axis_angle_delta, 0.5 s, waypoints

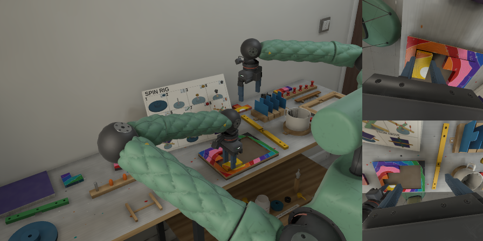R 665 -355 235, 0 0 -100, 0 -100 0, 110. L 569 -104 39, 0 0 -100, 98 -21 0, 38. Base. Camera -146 741 889, 66 -56 -50, -67 -74 -7

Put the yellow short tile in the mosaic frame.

right position: 0.0 0.0 0.0; rotation: -0.70 -0.71 0.08 0.1
left position: -0.2 0.2 -0.8; rotation: -0.37 -0.48 0.79 0.2; gripper: 2.8
base: 0.0 0.0 0.0
